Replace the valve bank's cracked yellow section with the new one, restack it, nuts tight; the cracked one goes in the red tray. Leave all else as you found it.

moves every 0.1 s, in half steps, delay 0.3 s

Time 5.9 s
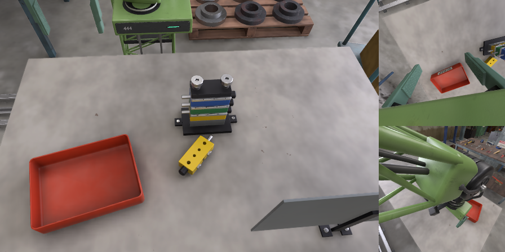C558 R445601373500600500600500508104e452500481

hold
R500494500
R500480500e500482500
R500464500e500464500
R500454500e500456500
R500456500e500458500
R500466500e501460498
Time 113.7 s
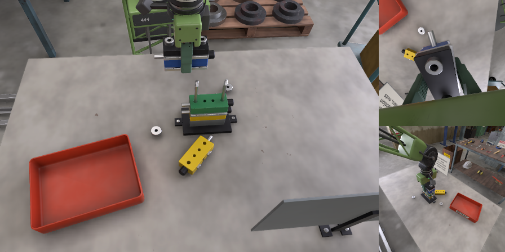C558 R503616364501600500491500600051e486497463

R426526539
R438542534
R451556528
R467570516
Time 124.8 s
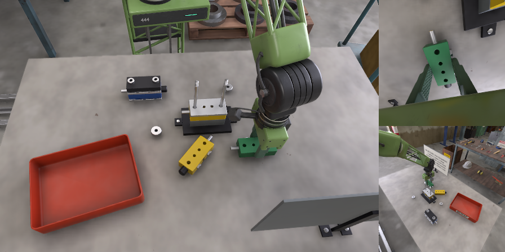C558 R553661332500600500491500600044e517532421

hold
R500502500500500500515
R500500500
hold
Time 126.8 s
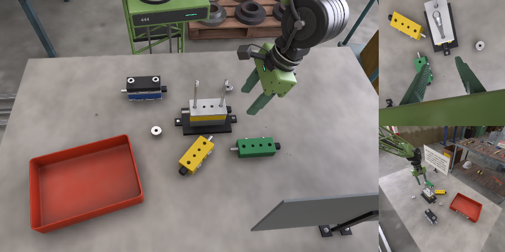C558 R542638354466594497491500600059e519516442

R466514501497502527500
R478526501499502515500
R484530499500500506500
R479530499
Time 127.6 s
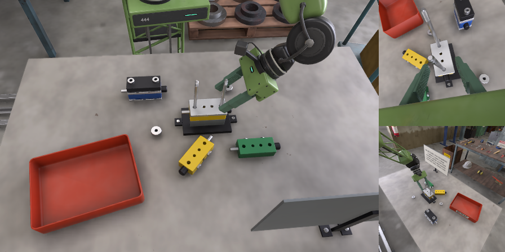C558 R525640356433574494492500600059e525520439

R490514499
R494506498
hold
hold
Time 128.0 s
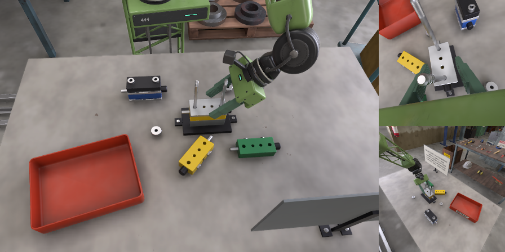C558 R520646355433574494492500600059e524522436

hold
R500500500500500500460
R500500500500500500460
R500500500500500500460
R500500500500500500490
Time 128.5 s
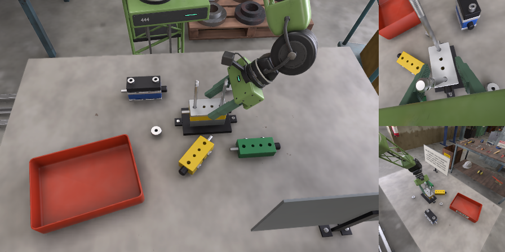C558 R520646355433574494492500600059e523522435

R500500500500500500490
R500500500500500500490
R500498500
R500492500
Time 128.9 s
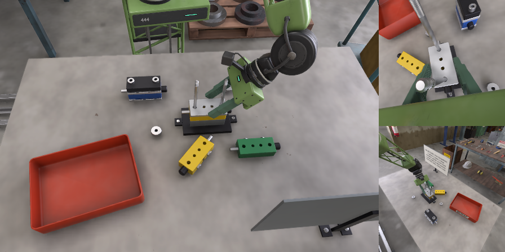C558 R520646355433574494492500600051e523522435

R500482500
R500466500
R500452500
R500442500
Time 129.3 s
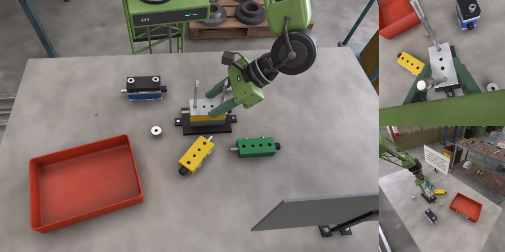C558 R520646355433574494492500600051e523522436

R499438502
R500438500
R500436500
R500436500
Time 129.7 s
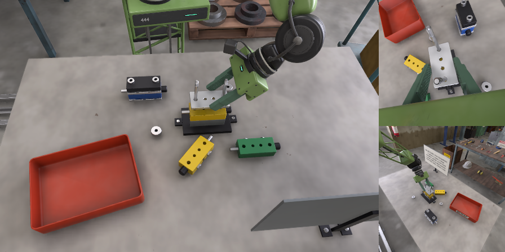C558 R520636355433574494491500600051e521518440

R499436502
R499440502
R497448509
R495468522
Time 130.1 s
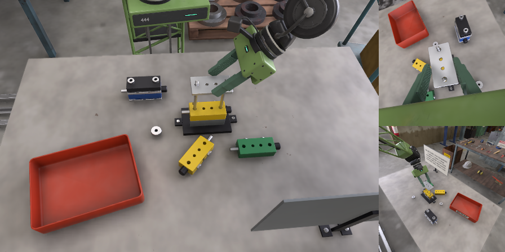C558 R520623355433574494492500600051e518513445

R491488539
R487508559
R481524576
R478540585
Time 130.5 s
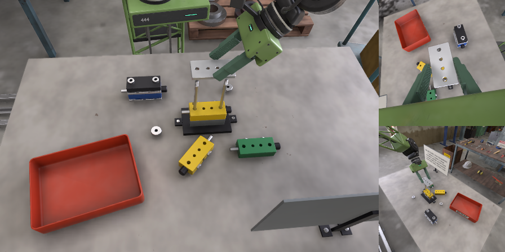C558 R519612357433574494491500600051e516509451

R479556588
R482576572
R487592551
R494604525
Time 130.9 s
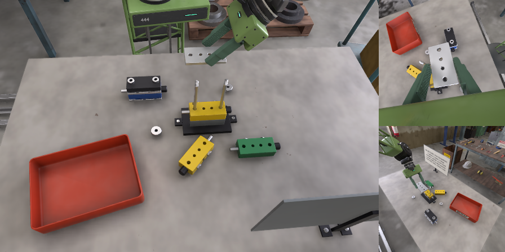C558 R515617372433574494491500600051e513503460

R498606512
R501594503
R502578501
R500554500
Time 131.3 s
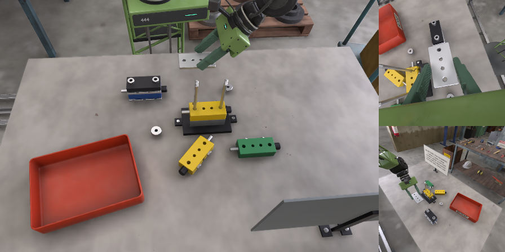C558 R512636384433574494491500600051e516505458

R500532500
R500514500
hold
hold
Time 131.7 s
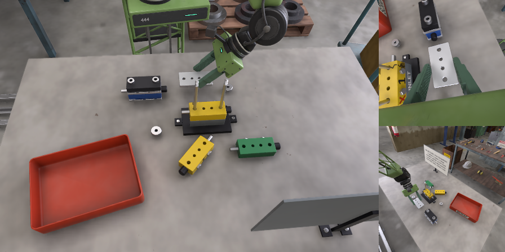C558 R513653384433574494492500600051e522513448

hold
R500504500
R500512500
R500522500
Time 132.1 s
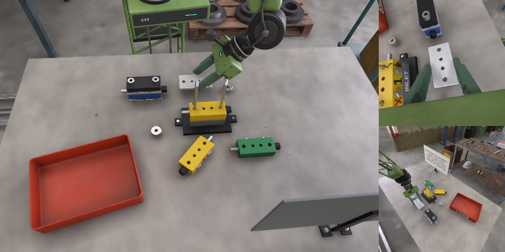C558 R513655384433574494492500600051e522514447

R500528500
R500526500
R500520500
R500514500
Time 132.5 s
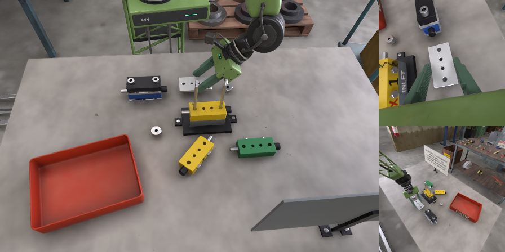C558 R512658384433574494492500600051e523515445

R500510500
hold
R500504500
hold
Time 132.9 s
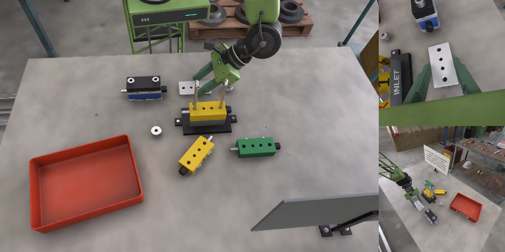C558 R512662384433574494492500600051e524517442

hold
R500502500500500500510
R500500500500500500509
hold
R500498500
R506494500
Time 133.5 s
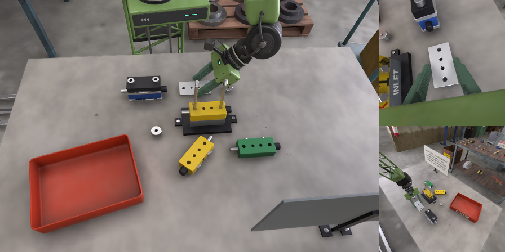C558 R513662384433574494491500600055e525518442

R513488500
R516478501
R516468501
R515456499501500498500
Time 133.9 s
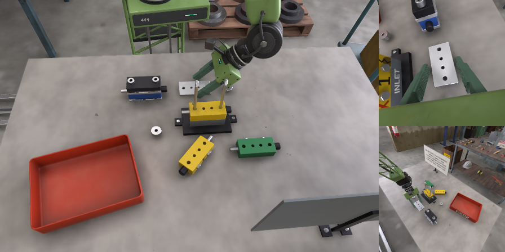C558 R513661384433574494492500600060e525517443

R515450492
R528452478499500496500
R547458467501500492500
R565468456501500490500
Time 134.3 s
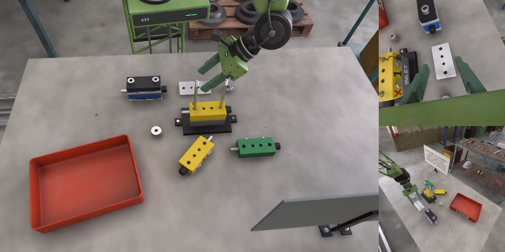C558 R517654384434575494491500600060e524514447

R575478447500500487500
R568482442500500487500
R547478442501500490500
R520476441501500492500
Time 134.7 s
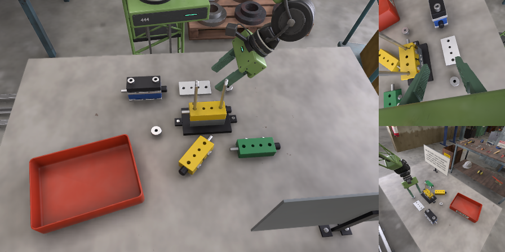C558 R528645377438579495492500600060e524513450

R496476442500500494500
R478474453499500496500
R470484463
R477502475
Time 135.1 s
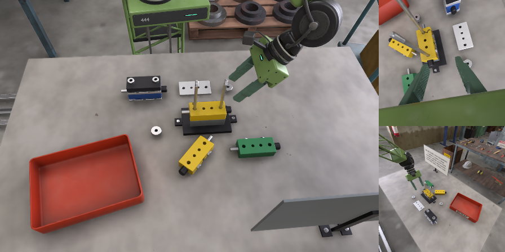C558 R536641364444583496492500600060e526516445

R485518487
R491530495
R490534499
R484540497
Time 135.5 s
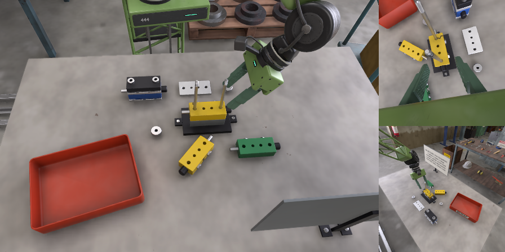C558 R531639357446584496492500600060e522517442

R478542497
R477538499
R479530499
R485522499
